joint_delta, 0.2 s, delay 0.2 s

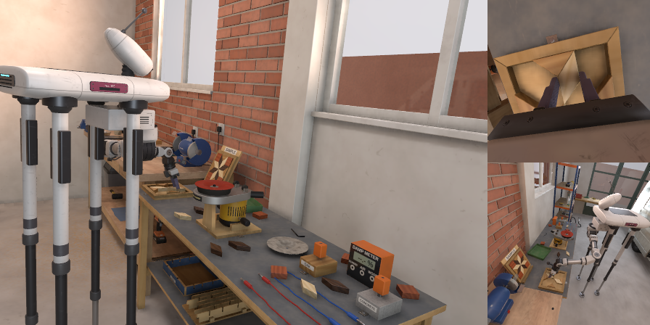R joints -88 81 96 87 93 65 16, 718 368 47, 33 -9 -94, -26 -97 1, 39. Torso joints 684. Base. Camera -621 -1395 646, 72 66 -19, 68 -72 9

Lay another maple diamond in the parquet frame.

R501499501499501499500515 B500500500
